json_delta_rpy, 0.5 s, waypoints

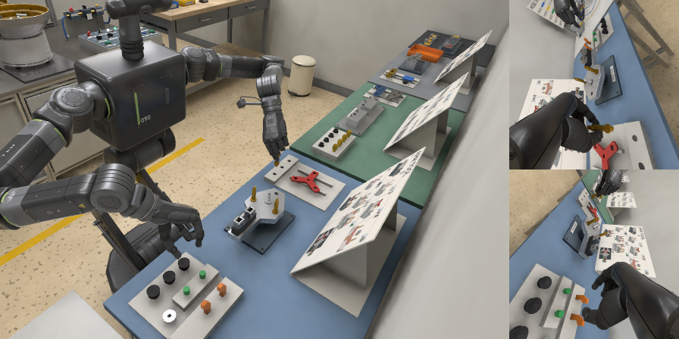R 489 -275 997, 41 -11 -91, 26 96 0, 22, tips 15 21 124, 15 73 125, 6 44 74, -10 41 66, -21 39 60. L 437 185 971, 35 17 -92, -43 90 0, 0, tips 15 -35 124, 16 -57 125, 7 -44 64, -9 -41 57, -21 -41 52. Base. Camera 847 -593 1613, -42 66 -63, 81 58 7

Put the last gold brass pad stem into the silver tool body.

{"right": {"position": {"x": 0.4, "y": -0.2, "z": -0.4}, "grip": 0.24, "thumb": {"thumb_x": 0.1, "thumb_y": -0.6, "thumb_z": -0.5}, "index": {"index_x": -0.1, "index_y": 0.2, "index_z": 0.0}, "middle": {"middle_x": 0.0, "middle_y": 0.0, "middle_z": 0.1}, "ring": {"ring_x": 0.0, "ring_y": 0.0, "ring_z": 0.1}, "little": {"little_x": 0.1, "little_y": 0.0, "little_z": 0.1}}, "left": {"position": {"x": 60.5, "y": -93.9, "z": 34.8}, "rotation": {"roll": -0.1, "pitch": -0.3, "yaw": -0.4}, "thumb": {"thumb_x": 0.8, "thumb_y": -10.4, "thumb_z": -3.3}, "index": {"index_x": 1.7, "index_y": 10.0, "index_z": -3.4}, "middle": {"middle_x": 0.0, "middle_y": -1.0, "middle_z": -1.3}, "ring": {"ring_x": -1.0, "ring_y": -0.8, "ring_z": -1.5}, "little": {"little_x": 0.3, "little_y": -0.2, "little_z": -0.5}}, "base": {"forward": 0.0, "left": 0.3, "turn_left": 0.0}}
